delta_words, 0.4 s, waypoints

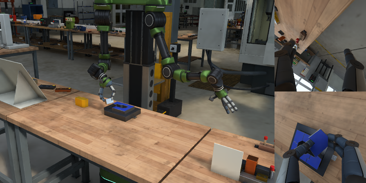R -187 612 1660, 17 86 -47, -96 26 13, 31, tips 0 -23 144, 12 26 146, -12 24 146. L 582 595 1453, 46 77 -45, 11 46 88, 126, tips 0 75 145, 12 -74 147, -12 -74 147. Base. Camera 1621, 1 32 95, 100 -2 0

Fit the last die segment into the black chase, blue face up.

R right 16 down 2 away 16 tipaway 8 ccw 16 tipleft 11 close 15t500525489i500477492m500478493 L right 0 B499500500
